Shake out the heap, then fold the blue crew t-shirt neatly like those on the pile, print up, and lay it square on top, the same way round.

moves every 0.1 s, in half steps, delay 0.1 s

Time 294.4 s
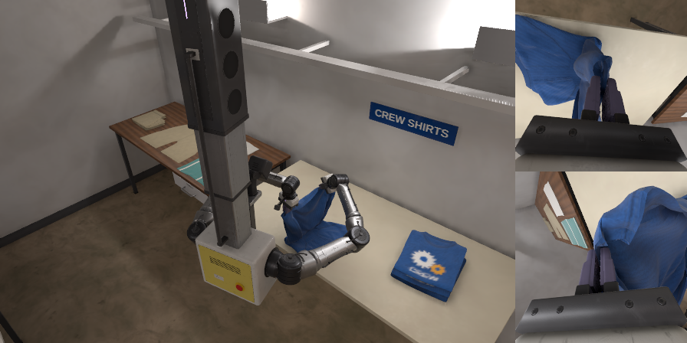C534 R570812677463564567531577444004e595812571 L518814629489599513435483574008e450764658

R549500458500510500500 L530500477500510500500e532496483 B500500526
R547500458500510500500 L530500477500510500500e531494481 B500500526
R548500460500510500500 L531500479500510500500 B500500526
R548500460500510500500 L531500479500510500500 B500500526
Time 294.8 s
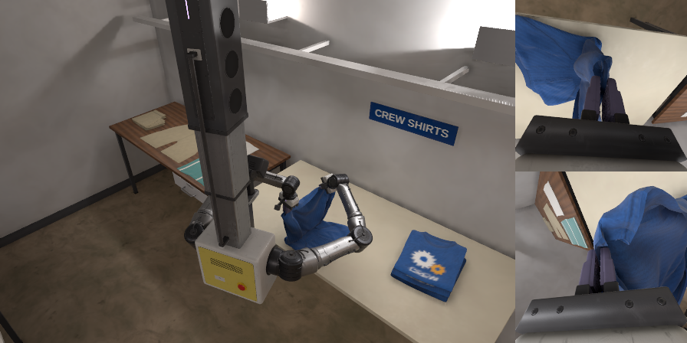C534 R570812677463564567532577444004e598813571 L519814629489598513435483574008e448764654

R548498460500510500500 L530500477500510500500 B500500526
R547500458500510500500e525496449 L531500479500510500500 B500500525
R546500461500510500500e524494452 L531500479500510500500 B500500524
R546500461498510501500 L531500479500510500500 B500501524
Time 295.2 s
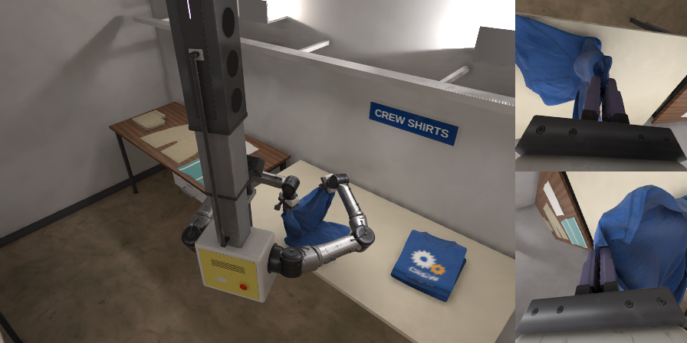C534 R570812677463564567532577444004e601813572 L519814629488598513435483574008e447764650

R544502462498510501500 L529500479500510500500 B500500525
R542500462500510500500 L525498481500510500500 B500500524
R544500462500510500500 L528500478500510500500 B500500523
R545500464500508500500 L527500480500510500500 B500500523
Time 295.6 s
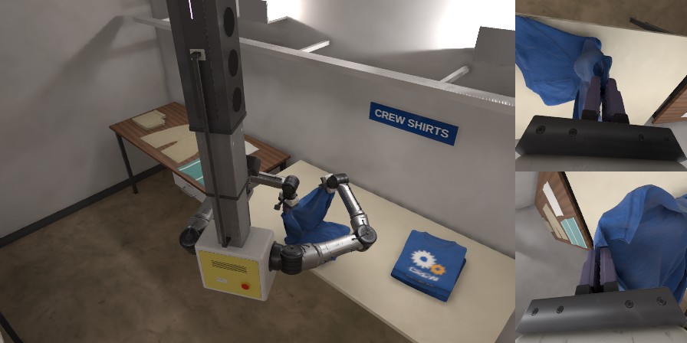C534 R570812677463564567531576444004e603813573 L518814629488598513435483574008e445765646

R543500464500508500500 L528500482500508500500 B500500523
R540500467500508500500 L526500483502508499500 B500500522
R538500468500508500500 L526500483500508500500 B500500521
R538500468500508500500 L523500481500508500500 B500500520
